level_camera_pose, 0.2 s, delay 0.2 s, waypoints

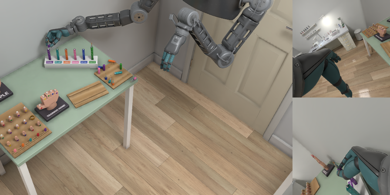R -454 1394 1553, -32 32 -89, -94 0 34, 2, tips 16 36 124, 16 59 125, 6 45 63, -10 44 55. L 192 1163 1232, 0 100 0, 52 0 86, 96, tips 15 12 123, 21 -106 124, 4 -106 125, -13 -107 122. Base. Camera 2301, 5 76 65, 100 -7 0
R386848638468532411406500534002t500500500i500500500m500500500r500500500 L548791558500600500552500586096t500500500i500500500m500500500r500500500 B500500500

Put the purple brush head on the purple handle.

R384850639464527411407501538000t501511496i502488496m500499501
